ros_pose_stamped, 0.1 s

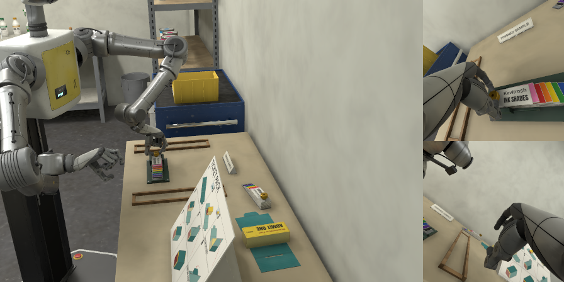R 382 -165 135, 76 18 -63, 58 26 77, 28, tips 15 20 122, 17 81 124, 7 47 80, -11 44 71. L 402 166 45, 0 0 -100, -72 -69 1, 9, tips 17 -33 121, 20 -68 123, 7 -49 67, -11 -47 60. Base. Camera 1030 -1452 856, -21 89 -40, 98 22 -2
right_pose: {position: {x: 0.3820, y: -0.1650, z: 0.1355}, orientation: {x: 0.516, y: 0.740, z: 0.323, w: 0.285}}
right_gripper: {position: 0.0278}
right_thumb: {thumb_x: 0.0147, thumb_y: 0.0201, thumb_z: 0.1225}
right_index: {index_x: 0.0168, index_y: 0.0812, index_z: 0.1238}
right_middle: {middle_x: 0.0069, middle_y: 0.0470, middle_z: 0.0801}
right_ring: {ring_x: -0.0107, ring_y: 0.0436, ring_z: 0.0709}
left_pose: {position: {x: 0.4022, y: 0.1656, z: 0.0453}, orientation: {x: 0.920, y: -0.391, z: -0.001, w: 0.003}}
left_gripper: {position: 0.0094}
left_thumb: {thumb_x: 0.0168, thumb_y: -0.0326, thumb_z: 0.1214}
left_index: {index_x: 0.0197, index_y: -0.0677, index_z: 0.1232}
left_middle: {middle_x: 0.0072, middle_y: -0.0487, middle_z: 0.0674}
left_ring: {ring_x: -0.0113, ring_y: -0.0466, ring_z: 0.0601}
base: {forward: 0.0000, left: 0.0000, turn_left: 0.000}

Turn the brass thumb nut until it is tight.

right_pose: {position: {x: 0.3823, y: -0.1646, z: 0.1355}, orientation: {x: 0.516, y: 0.740, z: 0.323, w: 0.285}}
right_gripper: {position: 0.0276}
right_thumb: {thumb_x: 0.0145, thumb_y: 0.0201, thumb_z: 0.1225}
right_middle: {middle_x: 0.0069, middle_y: 0.0469, middle_z: 0.0796}
right_ring: {ring_x: -0.0107, ring_y: 0.0439, ring_z: 0.0702}
left_pose: {position: {x: 0.4018, y: 0.1652, z: 0.0436}, orientation: {x: 0.823, y: -0.568, z: 0.000, w: 0.003}}
left_gripper: {position: 0.0000}
left_thumb: {thumb_x: 0.0187, thumb_y: -0.0511, thumb_z: 0.1147}
left_index: {index_x: 0.0216, index_y: -0.0500, index_z: 0.1149}
left_middle: {middle_x: 0.0072, middle_y: -0.0483, middle_z: 0.0677}
left_ring: {ring_x: -0.0112, ring_y: -0.0458, ring_z: 0.0606}
base: {forward: 0.0000, left: 0.0001, turn_left: 0.000}
